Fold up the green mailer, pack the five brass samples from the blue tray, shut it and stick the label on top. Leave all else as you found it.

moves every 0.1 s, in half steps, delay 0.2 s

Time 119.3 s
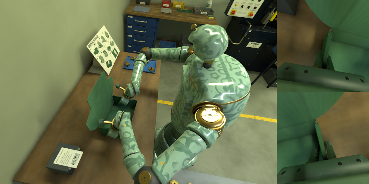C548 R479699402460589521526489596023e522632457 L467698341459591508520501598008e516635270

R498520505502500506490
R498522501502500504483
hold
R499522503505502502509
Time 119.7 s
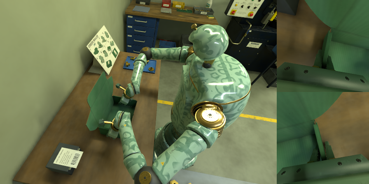C548 R479699402459589520525490596017e522632458 L467698341459591508520501598008e516635270

hold
R498522505
R497522503
hold
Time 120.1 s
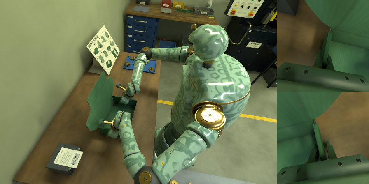C548 R479699402459589518524492597024e522633459 L467698341459591508520501598008e516635270

hold
R496522502504504505497
hold
R496522502506504504497
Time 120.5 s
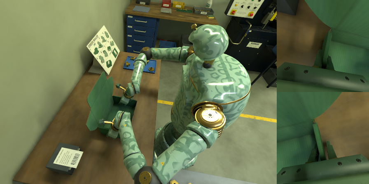C548 R479699402459589519524490597024e522632459 L467698341459591508520501598008e516635270

R496522502506504504497
R496522500504504505497
R496522500504504505497
R496522502506504504497
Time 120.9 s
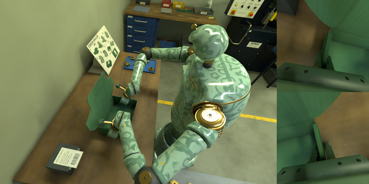C548 R479700402460589519524490597019e522632459 L467698341459591508520501598008e516635270

hold
R497522503507504506497
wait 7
L497508499490494507508
L495514498481490512500
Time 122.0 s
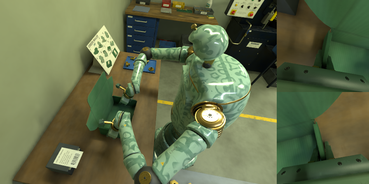C548 R479700402459590518524491597015e522633459 L467698341459591508520501598008e516635270

L493520499483492512508
L496528500488494507508
L496532500492494506508
L498532501494494502508
